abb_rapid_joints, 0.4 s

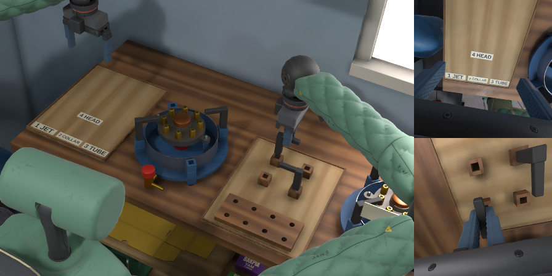R joints 137 46 -122 111 -60 84 -36, 680 -224 106, 0 0 -100, -100 -2 0, 11. L joints 133 61 -100 113 119 -106 51, 606 329 222, 0 0 -100, -5 -100 0, 110. Torso joints 330. Camera -453 -546 1188, 65 32 -69, 47 -88 4
T_ROB_R: MoveAbsJ [136.7,46.3,-122.0,111.5,-60.3,83.5,-36.3], vmax, fine, tool0;
T_ROB_R: g_MoveTo 11.3;
T_ROB_L: MoveAbsJ [132.5,60.5,-100.4,112.5,119.5,-106.0,51.4], vmax, fine, tool0;
T_ROB_L: g_MoveTo 110.0;
Set_torso [329.8];

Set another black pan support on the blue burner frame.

T_ROB_R: MoveAbsJ [140.5,43.6,-120.4,107.4,-55.3,87.7,-32.2], vmax, fine, tool0;
T_ROB_R: g_MoveTo 0.3;
